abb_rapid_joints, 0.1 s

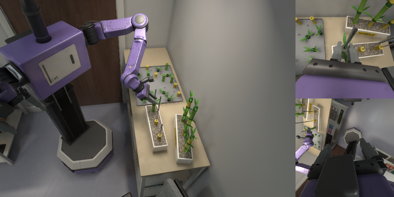R joints 154 68 67 103 -3 -132 101, 401 -292 526, 14 26 -96, -17 -94 -28, 94. L joints 109 49 51 122 -110 -92 -37, 533 260 177, 61 36 -71, 51 -86 0, 22. Torso joints 832. Base. Camera 856 -340 1014, -33 54 -77, 81 59 6
T_ROB_R: MoveAbsJ [153.9,68.0,67.2,103.1,-2.8,-131.5,100.9], vmax, fine, tool0;
T_ROB_R: g_MoveTo 94.0;
T_ROB_L: MoveAbsJ [109.4,49.2,50.7,121.9,-109.7,-92.4,-36.8], vmax, fine, tool0;
T_ROB_L: g_MoveTo 21.8;
Set_torso [831.8];
Set_base [0.0,0.0,0.0];

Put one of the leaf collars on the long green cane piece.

T_ROB_R: MoveAbsJ [153.9,68.0,67.2,103.1,-2.8,-131.6,100.9], vmax, fine, tool0;
T_ROB_L: MoveAbsJ [106.4,47.7,49.2,120.2,-113.6,-90.6,-34.7], vmax, fine, tool0;
T_ROB_L: g_MoveTo 16.0;
Set_base [0.3,0.0,0.0];
